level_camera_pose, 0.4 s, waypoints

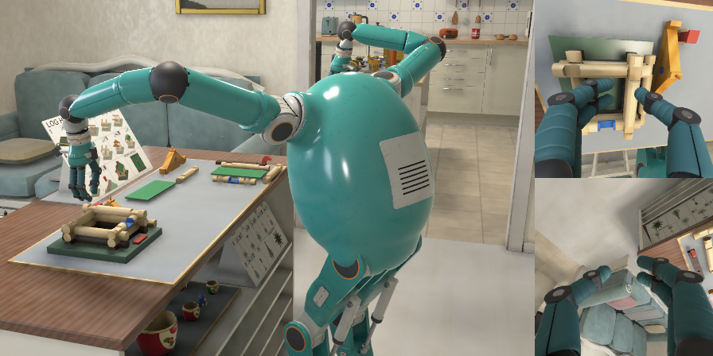R 256 384 2271, -10 95 28, -75 12 -65, 32, tips 0 -25 145, 12 24 147, -12 24 147. L -480 529 1554, 4 99 13, 29 -14 95, 25, tips 0 22 145, 12 -20 146, -12 -20 146. Base. Camera 669, 0 30 95, 100 1 0
R564596818490595528425512435032t500500500i500500500m500500500 L380632639504599513529486595025t500500500i500500500m500500500 B500500500

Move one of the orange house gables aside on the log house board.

L386637664499600501533499595030t500502500i500497500m500497500
